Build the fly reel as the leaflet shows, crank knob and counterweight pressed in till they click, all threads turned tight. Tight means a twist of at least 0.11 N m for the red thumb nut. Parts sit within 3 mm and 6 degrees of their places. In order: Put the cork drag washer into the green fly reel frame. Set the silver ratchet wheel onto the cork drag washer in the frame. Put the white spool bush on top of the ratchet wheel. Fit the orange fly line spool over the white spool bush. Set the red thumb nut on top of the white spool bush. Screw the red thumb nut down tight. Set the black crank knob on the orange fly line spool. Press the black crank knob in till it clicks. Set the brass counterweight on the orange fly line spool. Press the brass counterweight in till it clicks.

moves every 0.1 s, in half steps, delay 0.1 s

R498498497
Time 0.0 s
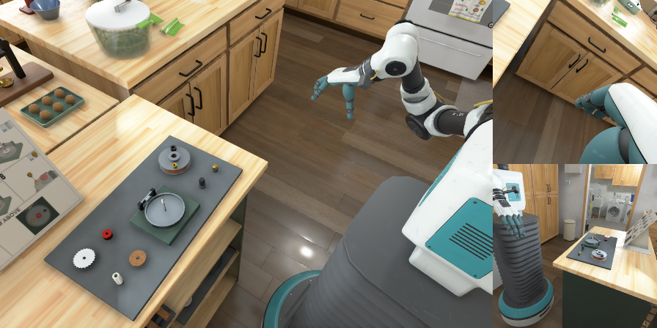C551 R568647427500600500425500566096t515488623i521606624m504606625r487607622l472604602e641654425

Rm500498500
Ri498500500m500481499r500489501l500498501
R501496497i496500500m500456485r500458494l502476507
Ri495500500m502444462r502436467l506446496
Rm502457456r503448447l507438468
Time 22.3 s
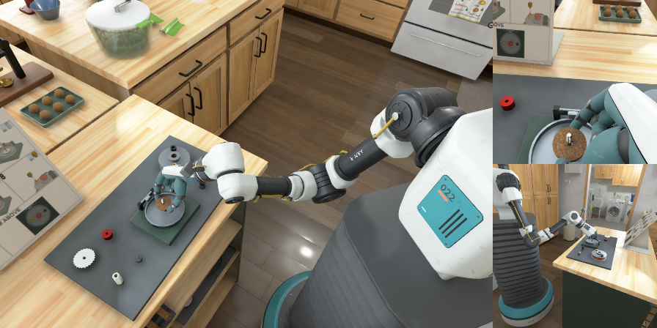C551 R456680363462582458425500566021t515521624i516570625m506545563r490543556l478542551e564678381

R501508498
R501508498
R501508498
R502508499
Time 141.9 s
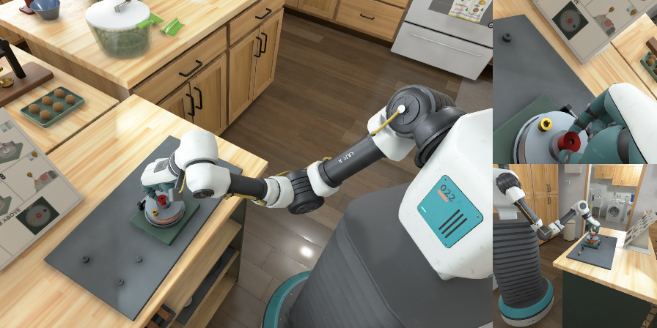C551 R456675363500600500402500520007t515532624i515563625m506544568r491540560l479539555e545671368

R502496499501510502500m500500497r499500497l500501498
R501496498500518500500
R501496498500522500500m500500497r500501498l500501498
R501496498502522499500
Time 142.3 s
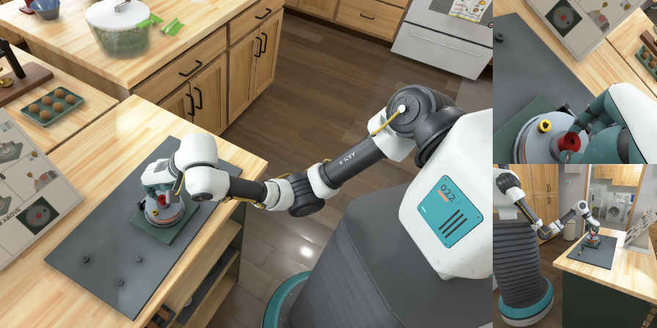C551 R456675362500600499404500530007t513532624i516563625m506544565r490540558l479540553e545671365

R501496498502524499500
R501496498500524500500t509540480m500501499r499501499l500501499
R501496498501524502500
R502496499501522502500t512540480r499501499
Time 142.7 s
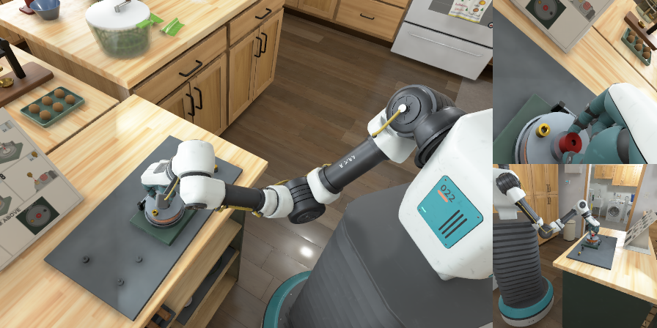C551 R455675362500600500411500545007t509532624i516562625m506545563r490541557l478541551e544670360

R502496499500522500500
R502496499500524500500t515540480r500502499
R501496498502524499500
R503496497502522499500
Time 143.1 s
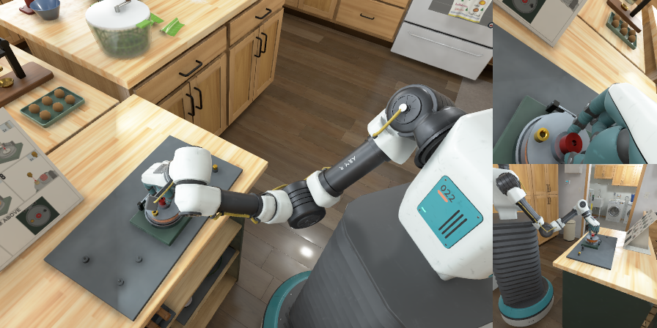C551 R455675362499600500419499558006t508532623i516562625m506545563r490543556l478542551e543669356

R502496499500496500500
Rt518540479i507464480
hold
hold
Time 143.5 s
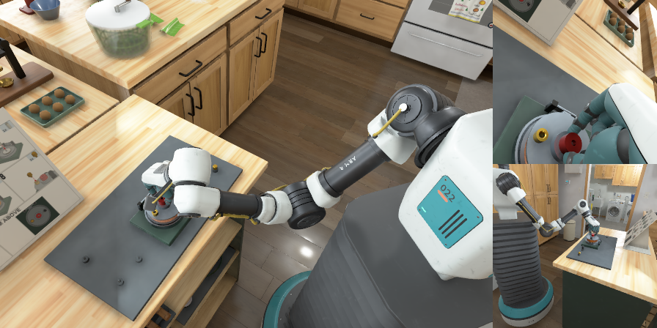C551 R455675362499600500418499557007t510532624i516562625m506545563r490543556l478542551e543669357

hold
Rt514532486i505472487
Rt505511497i501490497
Rt500499500i500501500
Rt500497500i500503500
Rt501496500i501505500
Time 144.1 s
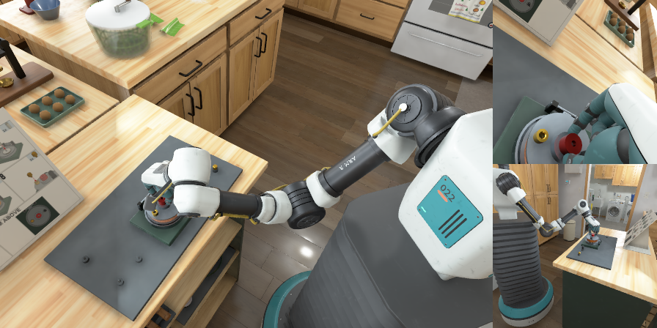C551 R455675362499600500418500557011t509529624i516564625m506545563r490543556l478542551e543669357

Rt504491500i500509500m500499505r500498504l500499501
Rt506492500m500500506r500499504l501498505
Rt504496500i499503500m500500506r500498507l500499504
Rm500500506r500500504l500499503
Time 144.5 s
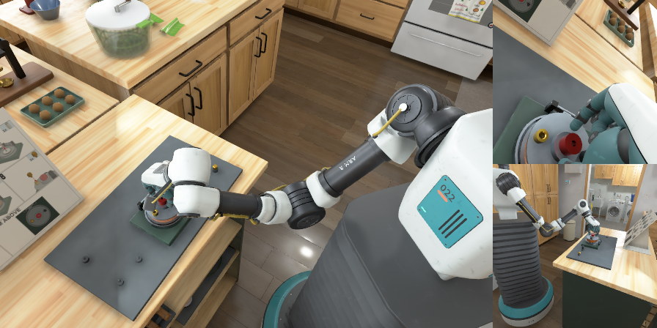C551 R455675362500600500418500557023t514521624i516573625m506544568r490541560l478540555e543669357

Rt501502500m500499505l500500502
Rm500499504r500500502
Rm500500502r500500502l501500502
Rr500500502
Rr500500502l500500502
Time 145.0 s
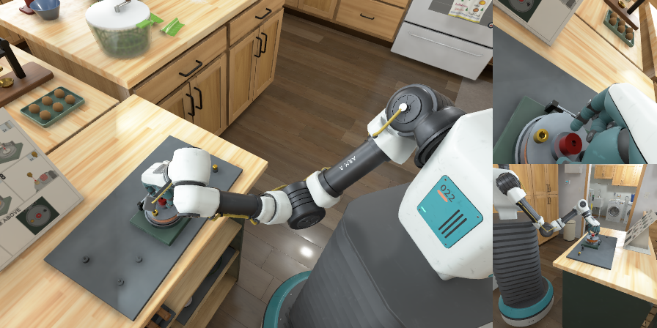C551 R455675362500600500418500557020t515523624i515571625m506544574r490541564l479540557e543669357

R506486500499502502500t501502500i500498500r500499502l500499502
R509466504497504503500t501509498i501491498m500500498r500499499l501500500
R518462514493508506500t500504500i500496500m499500500r500499500l501500501
R528480526488514509500t500498501i499502501m500500501r500500501
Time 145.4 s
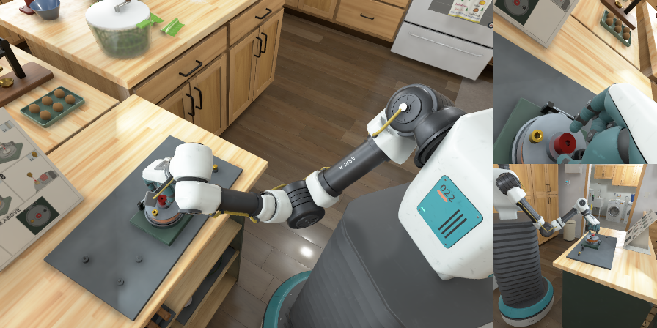C551 R457670363497600498419499559011t515528623i516566624m506544573r490540565l479539558e543668358

R538500535483522513500i499505501
R544508540479526516500r500500501
R546512541480526518500
R548514541480526520500
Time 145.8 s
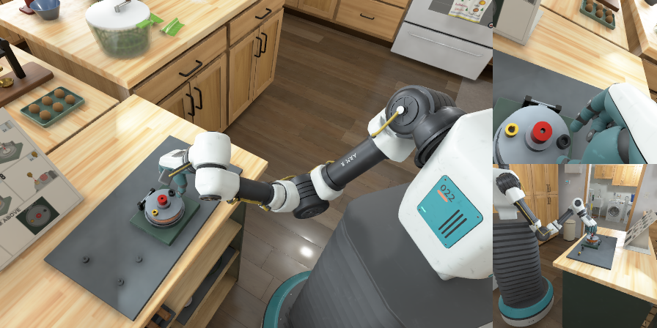C551 R464672371485598486430500572019t515524625i515570625m506544574r490540566l479539560e551674370

R548512541481526522500
R550512540483526521500
R548514539485524523500
R547514535485524523500
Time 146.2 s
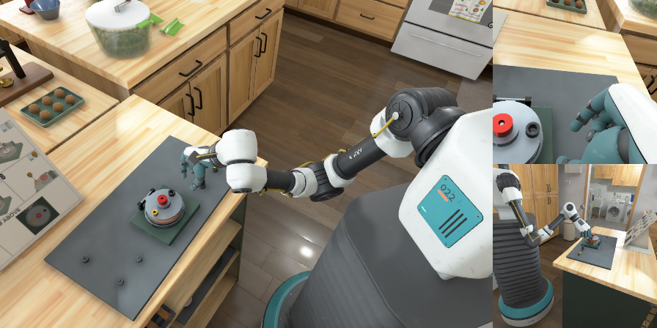C551 R473675379467592478445500583019t515523625i515570625m506544574r490540566l479539560e567678386

R542512532487524520500
R539512531489522520500
R534510526491518519500
R531510523492516517500
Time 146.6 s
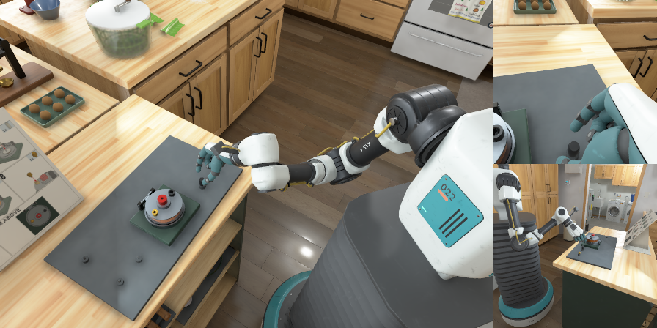C551 R481678386451584477458500591019t515523625i515570625m506544574r490540566l479539560e581676399

R526508520493516514500
R523506517495514512500
R518504512497510511500
R515504508498508509500
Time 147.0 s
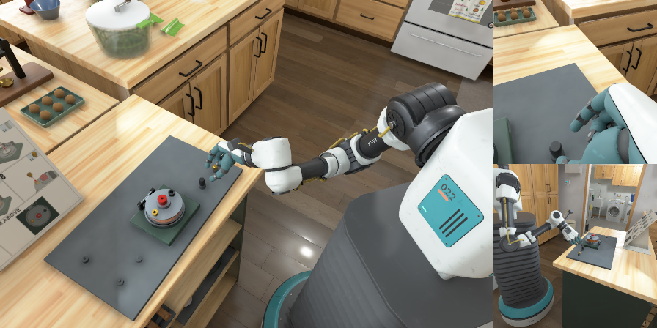C551 R485679390441578479467501594019t515523625i515570625m506544574r490540566l479539560e590674405

R510502506500506506500
R504500501
hold
hold
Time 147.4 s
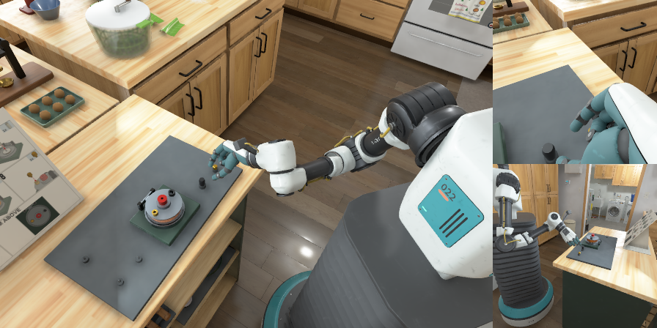C551 R486680391438576480469500595019t515523625i515570625m506544574r490540566l479539560e592673406

hold
hold
hold
R497498497
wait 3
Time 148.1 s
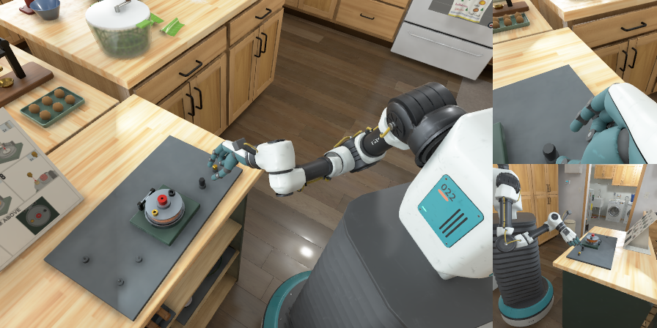C551 R486680391439576480469500595019t515523625i515570625m506544574r490540566l479539560e592673406

R492510492t500504499i500498500
R482520486t501509498i501494499m500500498r500500498l500500499
R477526485t500504500i500498500m499500500r500500499l500499500
R478524487t500506499i500494499m500500498r500500498l500500499
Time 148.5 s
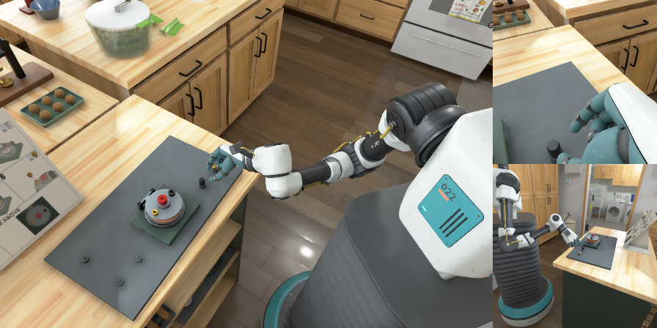C551 R483684389439576480469500595011t516530623i516567625m506544573r490540565l479539559e591676400

R481522491t499495501i499502501m500500501r500500501l500500501
R483518492
R486514495
R490510494t500498500i500501500
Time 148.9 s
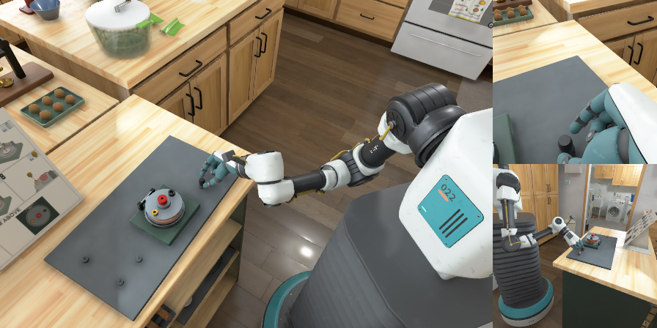C551 R479688388439576480469500595016t515525624i515569626m506544574r490540566l479539560e590678395

R495504495
hold
hold
Rt500505500i500495500
hold
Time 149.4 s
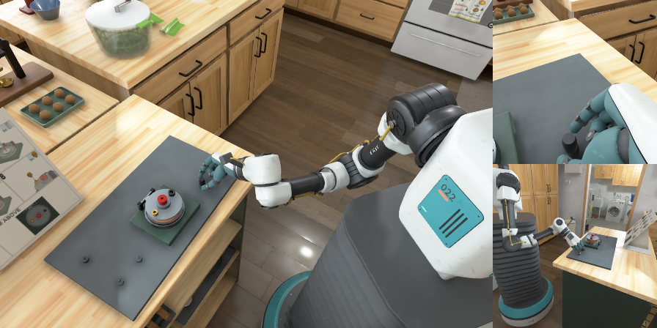C551 R479689388439576480469500595015t515526624i515568626m506544574r490540566l479539560e589678394

Ri500494500
Rt500504500i500494500
Rt500503500i500494500
Rt500503500i501494500
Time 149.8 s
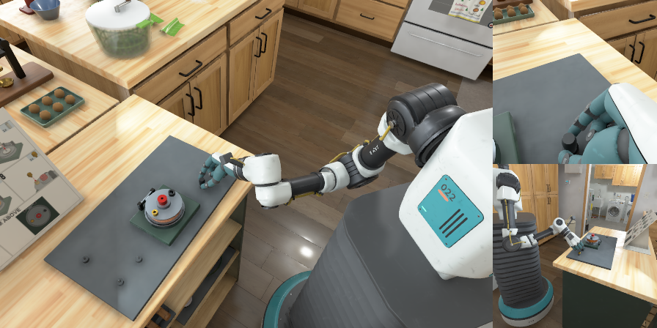C551 R479689388439576480469500595006t515531624i515561626m506544574r490540566l479539560e589678395

Rt500501500i500497499
Rt501506498i501493497m500500499r500500499l500500499
Rt501512496i502489495m500500497r500500497l501500497
Rt501515495i502487495
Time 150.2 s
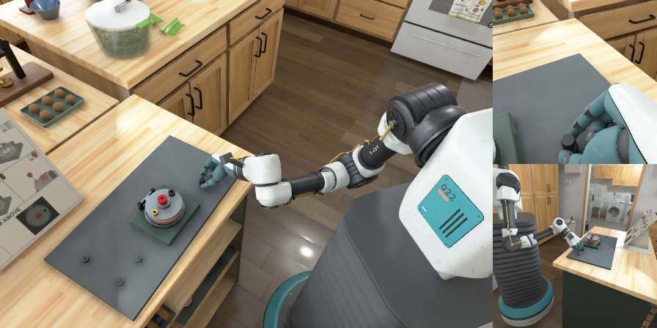C551 R479689388439576480469500595005t515531624i516558625m506544573r490540565l479539559e589678395

Rm500500497r500500497
Rm500500497r500500497l501500497
Rm500500497
Rm500500497r500500497
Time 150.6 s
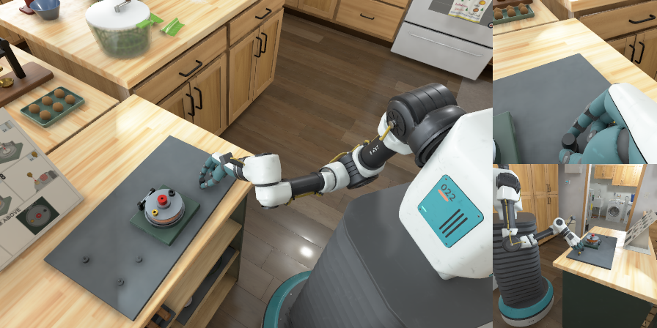C551 R479689388439576480469500595004t515532624i516559625m507544569r490540561l479539555e589678395

Rm500500497r500500497l500500498
hold
R499494498t502513496m500500497r500501497l500500498
R499486498
R499472498m500500497l500501499
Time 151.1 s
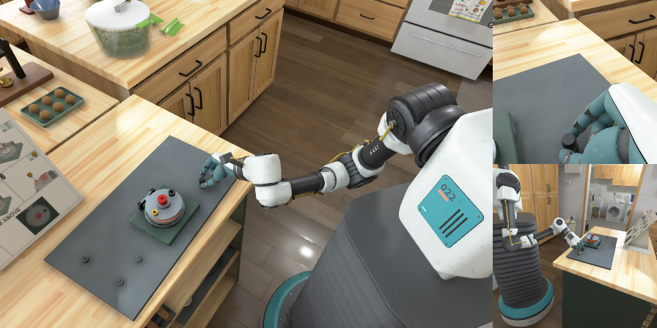C551 R479688388439576480469500595004t515532624i516559625m507544565r491540558l479539553e589678395

R499456498
R492446492500492500500t501513496m500501498r499501499l500501499
R477446485500482500500
R464454481500472500500
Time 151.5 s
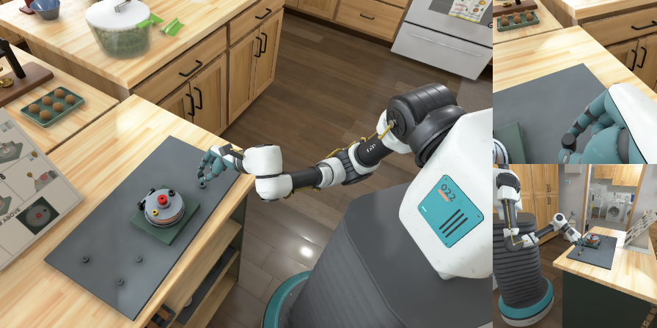C551 R477679386440576476464500593005t515532624i516559625m507545563r490541557l479540552e584677399

R458464476500466500500r500502499l500501499
R458472474500466500500
R460476475500468500500
R463478479500472500500
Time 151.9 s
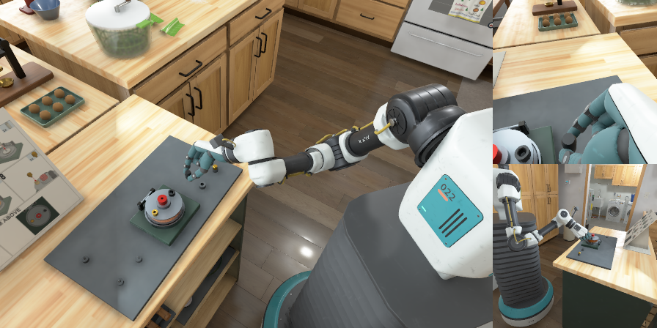C551 R468673382447576463443500582005t515532624i516559625m507545563r490543556l478541551e576671407

R468480480500474500500
R473482482500476500500
R477486483500480500500
R480488487500484500500
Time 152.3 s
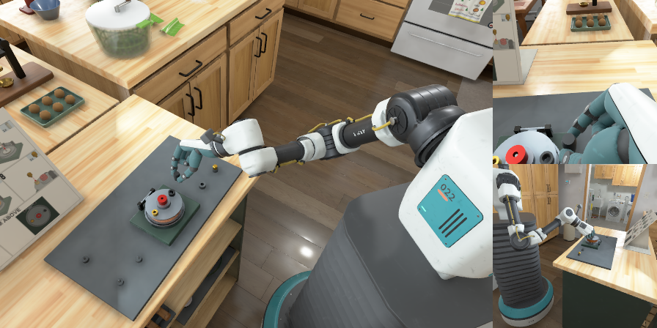C551 R463670378454577455430500571005t515532624i516559625m507545563r490543556l478541551e570667412

R484488488500488500500
R490490492501492502500
hold
hold
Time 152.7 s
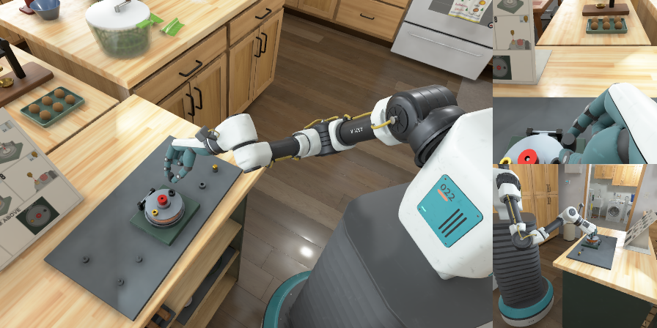C551 R460669376457576452425500567005t515532624i516559625m507545563r490543556l478541551e568666413

hold
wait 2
R500498494
R501500489
R502502485
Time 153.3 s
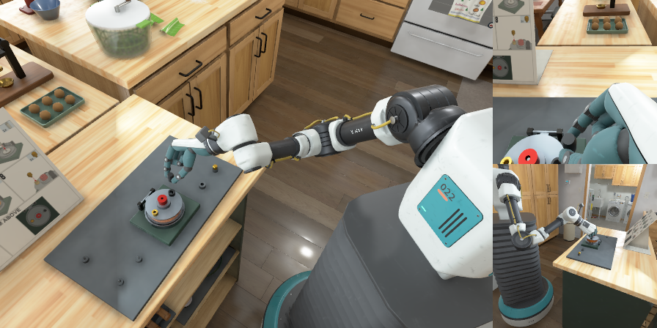C551 R460669376457576452426500567005t515532624i516559625m507545563r490543556l478541551e568667411

R502502485
R501502487
R501502487
R501502487
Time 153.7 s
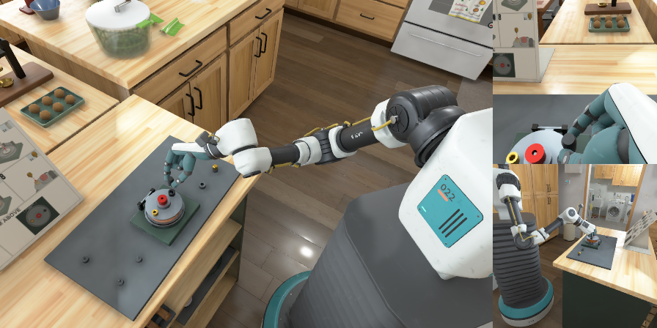C551 R460670373457576452426500567005t515532624i516559625m507545563r490543556l478541551e568670406

R503502487
R503502487
R503502487
R502504491
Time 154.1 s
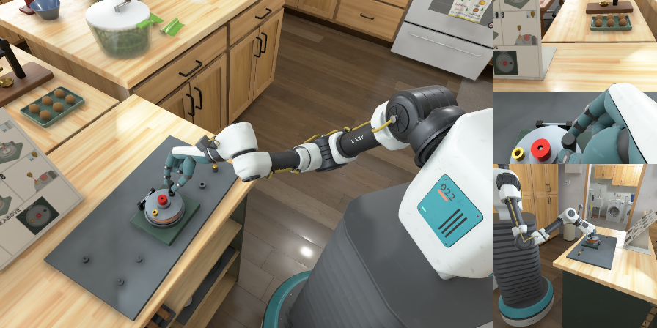C551 R461671371457576452426500567005t515532624i516559625m507545563r490543556l478541551e568672402

R501506496
R501508498
R502508499
R501508498
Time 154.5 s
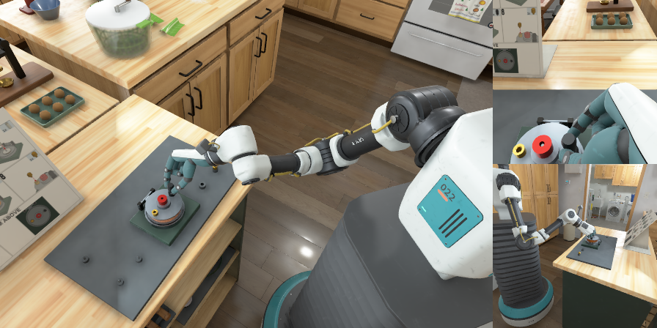C551 R461673371457576452426500567005t515532624i516559625m507545563r490543556l478541551e569673401

R499508498
hold
hold
hold
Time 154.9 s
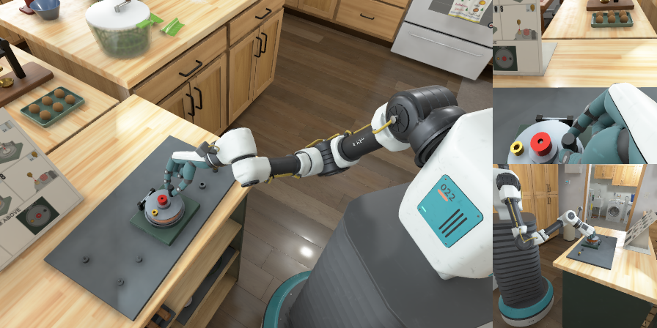C551 R460675371457576452426500567005t515532624i516559625m507545563r490543556l478541551e569673400

hold
Rt501510497i502491497
Rt500503499i500497499
Rt500499500i500501500
Rt500497500i499503500
Rt500496500i500504500
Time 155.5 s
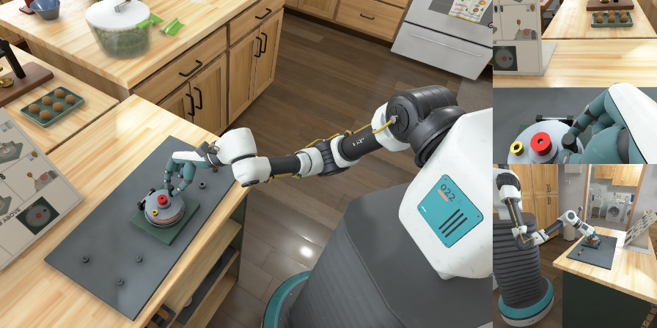C551 R460675371457576452426500567007t515531624i516560625m507545563r490543556l478541551e569673400

hold
Ri500504500m500500502r500499502l500499501
Rm500501504r500497503l501498505
R501494498i499503500m500499505r500499505l500499504
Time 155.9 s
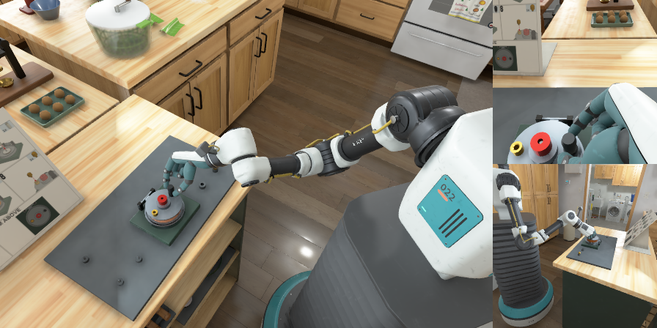C551 R460675371457576452426500567012t515528624i516564625m507545564r490542557l478541551e569673400

R501484498m500498507r500499503l500499503
R501470498t500499500m500499506r500501505l500499504
R501464498m499501504r500499505l501499504
R501468498501500498500t500504500i500496500m499500504r500499505l501500504
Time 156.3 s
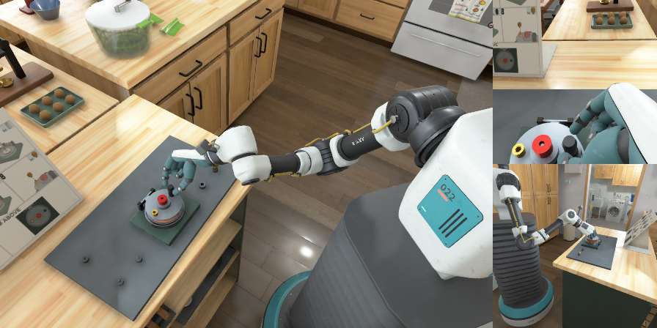C551 R460671371457576452426500567013t515527624i515567625m507544571r490541562l478539557e567672401

R499478498508500492500t500503500
R499488496515500486500t500503500i500496500
R497494495522500482500t500503500i501496500
R496494493525498479500i501496500
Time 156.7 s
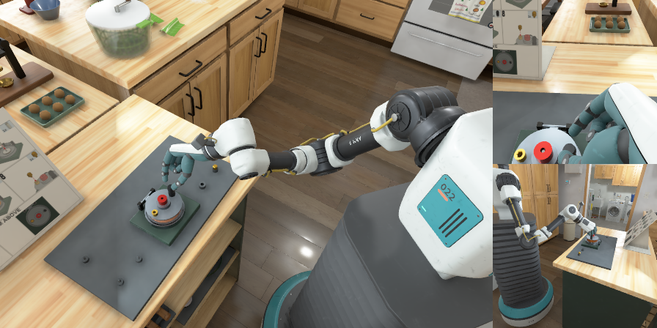C551 R460668371462582457426500567008t515530624i515563625m506543574r490540566l479539560e561673394

R496492493529500476500i501496500
R498494492528500474500t500503500i500496500
R498494492528500474500i500496500
R498494494527500476500t500503500i500496500
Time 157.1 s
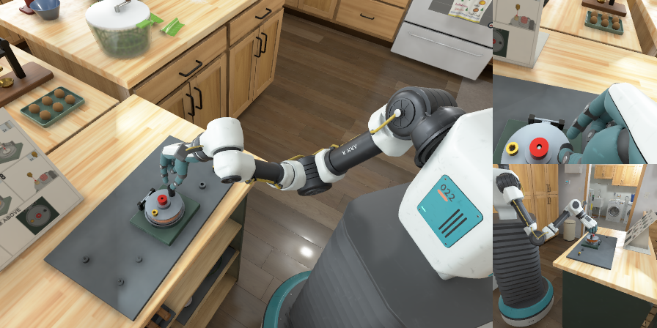C551 R460668371478594474425500567003t515533624i516559625m506543574r490540566l479539560e550673377

R498494494523500479500t499503500i500495500
R498496494520500482500t500503500i501495500
R499496496519500485500t500503501i501495500
R499496496517500485500t500503501
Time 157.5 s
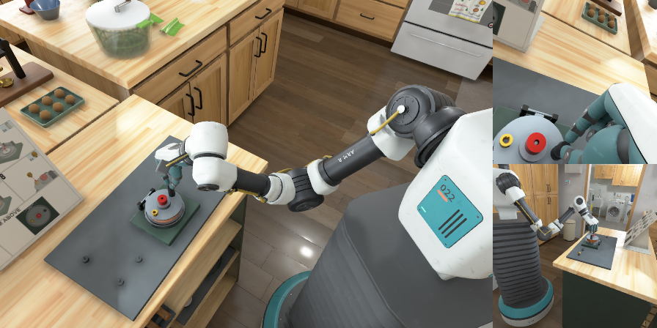C551 R460668370492599490425501567000t515537624i517553626m506543574r490540566l479539560e544670367

R501496496515500488500t500504500
R501496496512500491500t500506500
R501496498507500494500t500506498i500494498m500500499
Rt501511496i502488496m500500497r500500498l500500498
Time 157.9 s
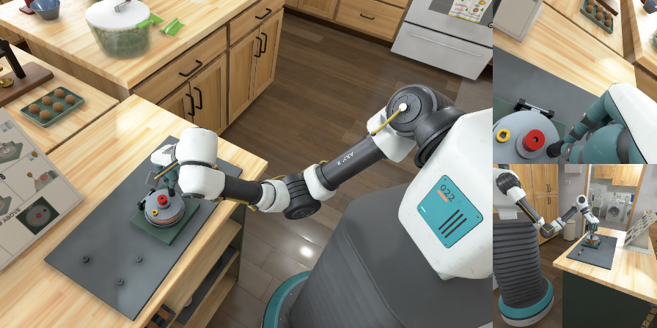C551 R460668370500600499425500567000t515540625i517552626m506543574r490540566l479539560e541668362

Rt501504498i501495498r500500497
Rt501505498i501495498m501500497l500500497
Rt500504499i500496499m501500497r500500497
Rm500500497l500501498
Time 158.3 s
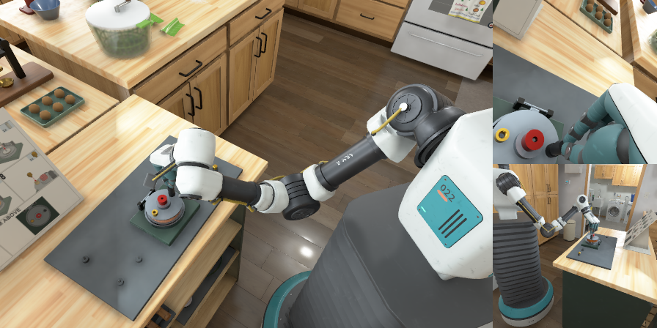C551 R460668370501600500425501567000t515540624i517551625m506543571r490540563l479539557e541668362

Rr500501498l500501498
R504496499t501504498
hold
hold
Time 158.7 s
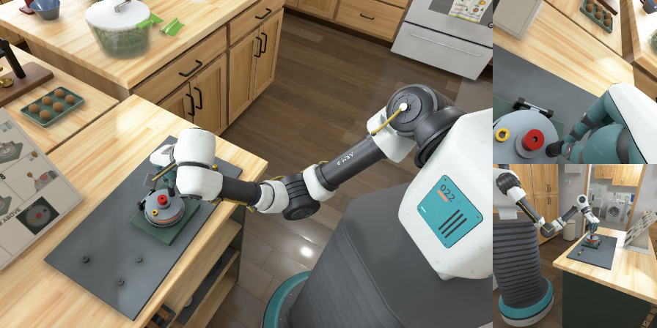C551 R460668370501600500425501567000t515540624i517551625m506543569r490541561l478540555e541668362

R504496499i501496499
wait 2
R504500499
R502506499
R502510499t500504499
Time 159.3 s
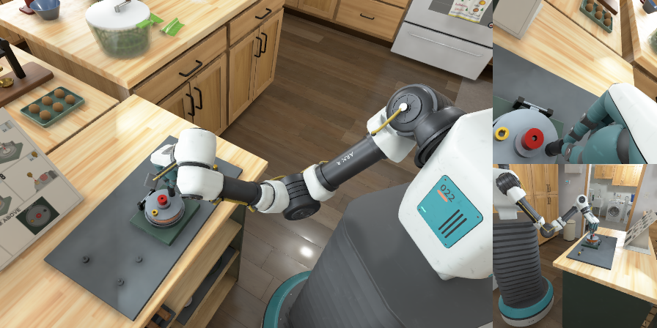C551 R460668370501600500425501567000t515539624i517551625m506543569r490541561l478540555e541668362

R501510498
R503510497
R503514497t502510497i502490496
R503520497t502516494i503484493m500501498r500501498l501500499
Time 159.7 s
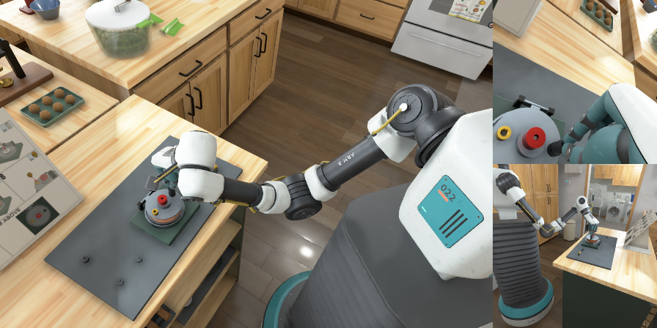C551 R460670371500600500426500567000t514540624i518551625m506543569r490541561l478540555e542669363

R501522498t502518493i503482492m500500497l500501498
R501524496r500500497
R501528496m500500497r499501497l500501498
R501530496i503482492l500501498
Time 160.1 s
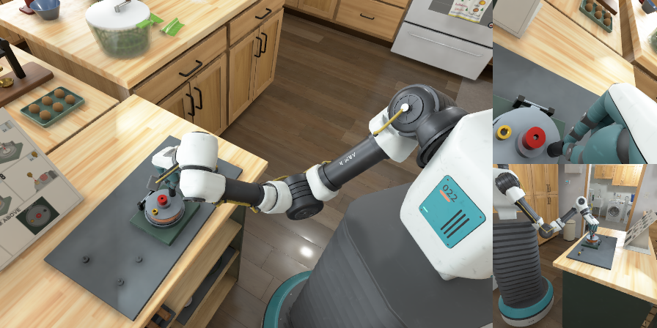C551 R460670371499600500426499567000t514540624i517550625m506544565r490542558l478541553e543669363

hold
R501532496m500501498r500501499
R500534494
hold
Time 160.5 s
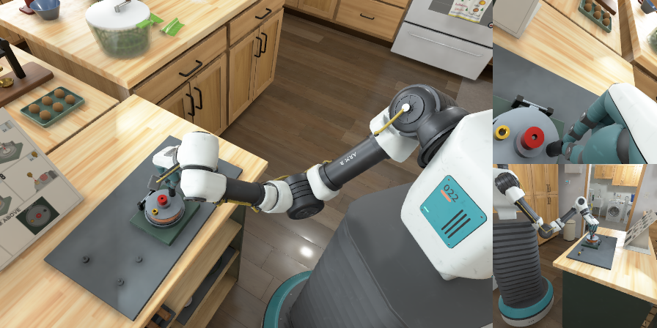C551 R460670371498600500426499567000t515541624i518550625m506545563r490543556l478542551e543669363

hold
hold
hold
hold
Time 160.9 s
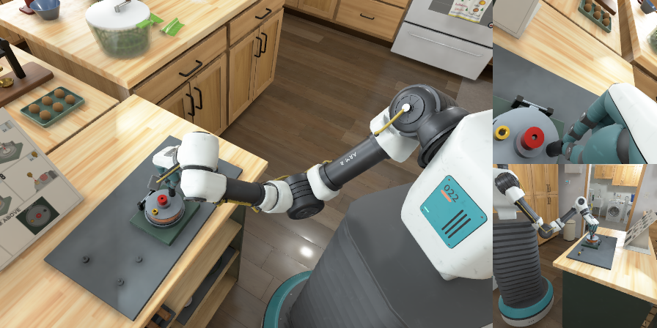C551 R460670371498600500426499567000t514541624i518550625m506545562r490543556l478542551e543669363

R500532492
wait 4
R502510493t502514495i501485493m500500501
R505490495499500496500t502503498i500498498m500499505r500498504l500499501
R514480507494508502500t500489500i497512500m500499506r500496505l501498504
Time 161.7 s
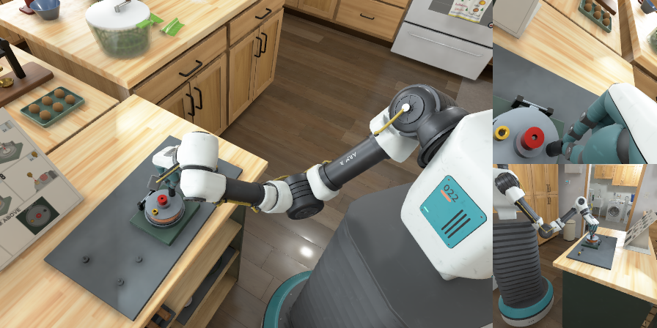C551 R460670371500600500426500567000t516540624i522550625m506545563r490543556l478542551e542669363

R528476521488518509500t499484501i494519501m500498508r500498505l501498505
R542486534485526514500m500499507r500500503
R550504540484530519500i498510500m500500502r500500502
R551514542485532521500t500497500m500500502r500500502l500500502
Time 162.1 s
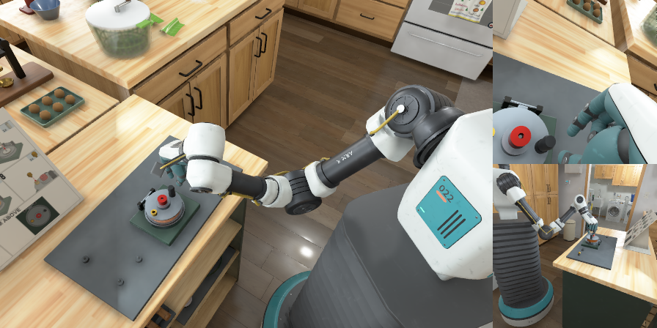C551 R466667376492599492435501576014t515526625i516567626m506543572r490540562l479540556e547672372

R548518541487532520500m500501502r500500502
R548516539487530520500i499500500r500500502l500500502
R548518539489530522500r500500502
R548518539489530522500r500500502
